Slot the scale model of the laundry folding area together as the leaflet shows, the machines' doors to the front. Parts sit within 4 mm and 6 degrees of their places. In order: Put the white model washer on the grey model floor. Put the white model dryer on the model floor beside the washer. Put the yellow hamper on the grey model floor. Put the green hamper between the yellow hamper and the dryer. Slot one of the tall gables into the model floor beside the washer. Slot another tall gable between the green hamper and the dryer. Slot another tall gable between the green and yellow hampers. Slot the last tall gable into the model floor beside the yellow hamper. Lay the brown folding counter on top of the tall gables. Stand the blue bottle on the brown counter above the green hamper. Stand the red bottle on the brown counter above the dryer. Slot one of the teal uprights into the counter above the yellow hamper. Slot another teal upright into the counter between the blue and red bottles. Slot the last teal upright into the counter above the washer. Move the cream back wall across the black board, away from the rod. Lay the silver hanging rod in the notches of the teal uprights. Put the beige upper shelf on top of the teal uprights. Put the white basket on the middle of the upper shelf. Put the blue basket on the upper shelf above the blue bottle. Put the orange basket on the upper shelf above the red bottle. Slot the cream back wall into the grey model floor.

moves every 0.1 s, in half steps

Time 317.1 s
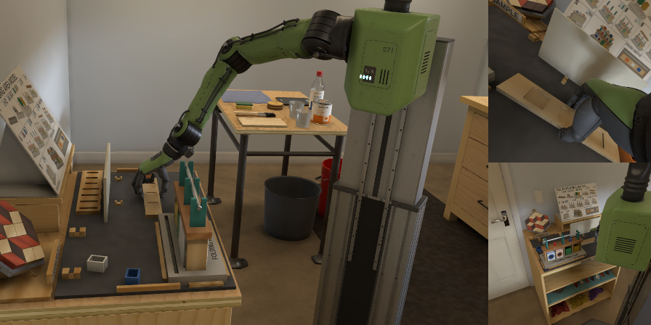C520 R441666629499600500403500477044t515516624i522576626m503576625r490540566e498560666

Rt499506500i498498499
Rt499508500
Rt499510500i498497499
Rt499512500i500496499m501499500
Rt500513498i501495499m502497499
Rt500513497i502493499m502496498
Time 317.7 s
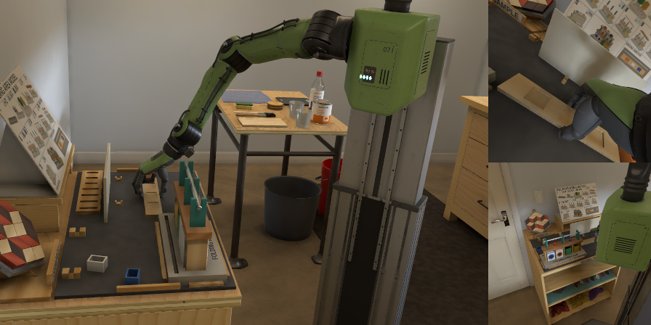C520 R441666629500600500403500477044t515518625i520577625m504577626r490540566e498560666

Rt499512496i502491500m502493498
Rt499512496i502489500m501492498
Rt499512496i501488500m499490498
Rt499514496i499488499m498490498
Rt499516497i498489498m497490498
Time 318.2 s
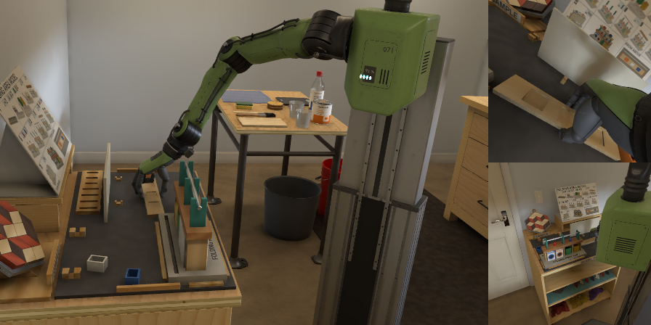C520 R441666630499600500403499477043t514516623i522574626m504575625r490540566e498560666

Rt500518498i497491497
Rt501521499i497494497
hold
Rt500504500i502502500m503501500
Rt500504499i505501501m505501500
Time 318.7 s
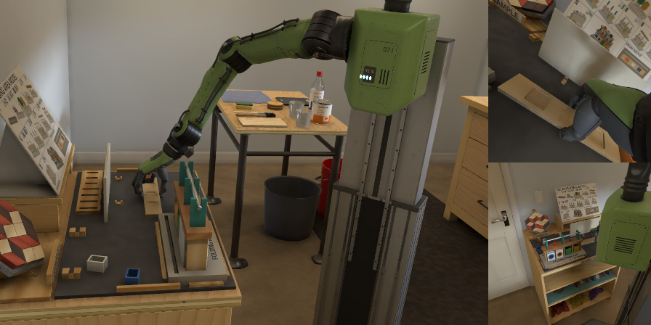C520 R441666629500600500403500477043t514518625i519576625m502576625r490540566e498560666

Rt500505498i506499501m505500499
Rt499506498i504496501m504497499
Rt499507498i501494501m501495499
Rt500508499i497493500m498493499
Rt501509500i494492499m495491499
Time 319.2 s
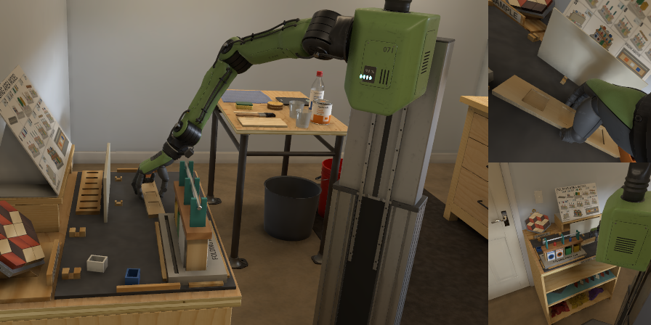C520 R441666630499600500403499477044t513517624i524575627m507577625r490540566e498560666

Rt502511500i495492498m495490499
Rt502514501i495494498m496490499
Rt503517500i497496498
Rt503519498i500497498m501494498
Rt503519496i504497499m504494497
